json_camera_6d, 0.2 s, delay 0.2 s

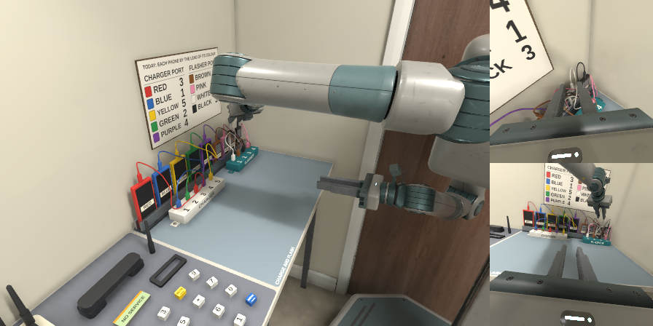R 244 62 861, -86 -13 49, 50 -41 76, 26. L -44 -187 1176, -32 16 93, 91 -20 35, 30. Base. Camera 569, -1 -89 -46
{"right": {"position": [0.244, 0.062, 0.861], "rotation": [-0.101, -0.901, -0.423, 0.499, -0.414, 0.761], "gripper": 0.026}, "left": {"position": [-0.044, -0.187, 1.176], "rotation": [-0.241, -0.967, 0.082, 0.915, -0.198, 0.352], "gripper": 0.030}, "base": [0.000, 0.000, 0.000]}

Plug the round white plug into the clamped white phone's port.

{"right": {"position": [0.244, 0.062, 0.861], "rotation": [-0.102, -0.901, -0.422, 0.500, -0.414, 0.761], "gripper": 0.026}, "left": {"position": [0.012, -0.172, 1.114], "rotation": [-0.353, -0.924, 0.147, 0.852, -0.253, 0.459], "gripper": 0.030}, "base": [0.000, 0.000, 0.000]}
